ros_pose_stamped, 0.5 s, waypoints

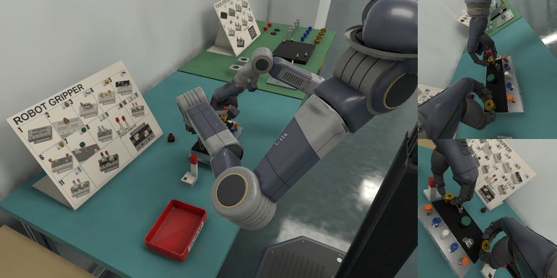R 472 -80 102, -1 0 -100, 94 35 -1, 23, tips 15 27 124, 24 66 125, 6 65 125, -9 41 57, -22 41 51. L 474 81 101, 0 1 -100, -41 91 1, 23, tips 16 -28 124, 24 -66 125, 6 -66 125, -10 -41 57, -22 -41 51. Base. Camera 125 748 701, 35 -71 -62, -90 -44 1
right_pose: {position: {x: 0.4723, y: -0.0800, z: 0.1019}, orientation: {x: -0.572, y: -0.820, z: 0.004, w: 0.002}}
right_gripper: {position: 0.0227}
right_thumb: {thumb_x: 0.0148, thumb_y: 0.0274, thumb_z: 0.1241}
right_index: {index_x: 0.0241, index_y: 0.0657, index_z: 0.1250}
right_middle: {middle_x: 0.0063, middle_y: 0.0646, middle_z: 0.1247}
right_ring: {ring_x: -0.0095, ring_y: 0.0407, ring_z: 0.0571}
right_little: {little_x: -0.0217, little_y: 0.0412, little_z: 0.0512}
left_pose: {position: {x: 0.4735, y: 0.0815, z: 0.1009}, orientation: {x: -0.210, y: 0.978, z: 0.005, w: 0.001}}
left_gripper: {position: 0.0235}
left_thumb: {thumb_x: 0.0159, thumb_y: -0.0278, thumb_z: 0.1239}
left_index: {index_x: 0.0237, index_y: -0.0665, index_z: 0.1253}
left_middle: {middle_x: 0.0063, middle_y: -0.0660, middle_z: 0.1251}
left_ring: {ring_x: -0.0098, ring_y: -0.0408, ring_z: 0.0574}
left_little: {little_x: -0.0217, little_y: -0.0414, little_z: 0.0515}
base: {forward: 0.0000, left: 0.0000, turn_left: 0.000}

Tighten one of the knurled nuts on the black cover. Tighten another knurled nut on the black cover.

right_pose: {position: {x: 0.4738, y: -0.0806, z: 0.1016}, orientation: {x: -0.102, y: -0.995, z: -0.001, w: 0.000}}
right_gripper: {position: 0.0222}
right_thumb: {thumb_x: 0.0141, thumb_y: 0.0291, thumb_z: 0.1239}
right_index: {index_x: 0.0241, index_y: 0.0655, index_z: 0.1250}
right_middle: {middle_x: 0.0063, middle_y: 0.0639, middle_z: 0.1245}
right_ring: {ring_x: -0.0097, ring_y: 0.0415, ring_z: 0.0565}
right_little: {little_x: -0.0214, little_y: 0.0412, little_z: 0.0510}
left_pose: {position: {x: 0.4743, y: 0.0788, z: 0.1010}, orientation: {x: -0.656, y: 0.754, z: 0.002, w: 0.001}}
left_gripper: {position: 0.0233}
left_thumb: {thumb_x: 0.0157, thumb_y: -0.0281, thumb_z: 0.1239}
left_index: {index_x: 0.0237, index_y: -0.0661, index_z: 0.1253}
left_middle: {middle_x: 0.0063, middle_y: -0.0657, middle_z: 0.1251}
left_ring: {ring_x: -0.0099, ring_y: -0.0408, ring_z: 0.0580}
left_little: {little_x: -0.0212, little_y: -0.0409, little_z: 0.0518}
base: {forward: -0.0003, left: -0.0002, turn_left: 0.000}
